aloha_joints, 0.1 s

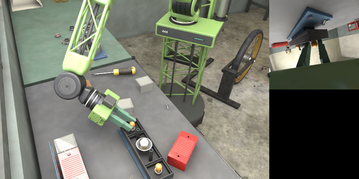R joints 5 57 84 62 76 39, 956 137 984, -13 87 -48, -99 -15 -2, 23. Torso joints 706. Base. Camera 1406 380 1566, -68 -36 -64, -47 88 0
[0.079, 0.989, 1.468, 1.083, 1.318, 0.673, 0.22, 0.706, 0.000, 0.000, 0.000]

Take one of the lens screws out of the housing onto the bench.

[0.079, 0.978, 1.468, 1.080, 1.323, 0.683, 0.26, 0.706, 0.000, 0.000, 0.000]
